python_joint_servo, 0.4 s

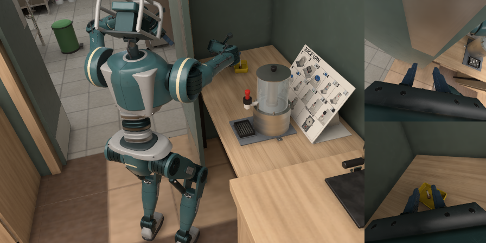R joints 83 14 -104 55 -148 60 92, 742 -185 125, 77 -35 -54, -41 -91 0, 30. L joints 101 40 -69 125 90 -84 46, 393 49 345, 41 -38 -83, -68 -73 0, 40. Torso joints 349. Base. Camera -955 -765 1080, 67 40 -63, 43 -90 -12
right.servo_j([1.455, 0.248, -1.824, 0.960, -2.575, 1.054, 1.598])
right.gripper.move(0.030)
left.servo_j([1.767, 0.694, -1.201, 2.186, 1.564, -1.461, 0.796])
left.gripper.move(0.040)
torso.move(0.349)
base.move(0.000, 0.000, 0.000)

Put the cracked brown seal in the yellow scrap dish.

right.servo_j([1.491, 0.274, -1.809, 1.030, -2.555, 1.105, 1.586])
left.servo_j([1.769, 0.693, -1.200, 2.185, 1.565, -1.462, 0.796])
